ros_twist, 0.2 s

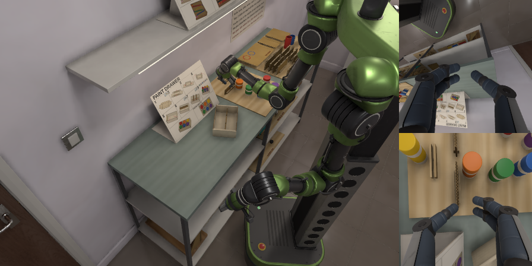R 406 -595 965, -29 -30 -91, -87 48 11, 26, tips 0 -22 145, 12 21 147, -12 21 147. L 395 301 1076, 15 -35 -92, 86 50 -5, 20, tips 0 19 145, 12 -18 147, -12 -18 147. Base. Camera 458 840 2062, 6 -67 -74, -100 -7 -2

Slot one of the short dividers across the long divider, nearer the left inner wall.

right_twist: {linear: {x: 0.000, y: -0.047, z: -0.109}, angular: {x: 0.00, y: 0.02, z: -0.03}}
right_gripper: {position: 0.025}
right_thumb: {thumb_x: 0.000, thumb_y: 0.000, thumb_z: 0.000}
right_index: {index_x: 0.000, index_y: 0.000, index_z: 0.000}
right_middle: {middle_x: 0.000, middle_y: 0.000, middle_z: 0.000}
left_twist: {linear: {x: 0.000, y: -0.004, z: 0.001}, angular: {x: 0.00, y: 0.00, z: 0.00}}
left_gripper: {position: 0.020}
left_thumb: {thumb_x: 0.000, thumb_y: 0.000, thumb_z: 0.000}
left_index: {index_x: 0.000, index_y: 0.000, index_z: 0.000}
left_middle: {middle_x: 0.000, middle_y: 0.000, middle_z: 0.000}
cmd_vel: {linear: {x: 0.000, y: 0.000}, angular: {z: 0.00}}
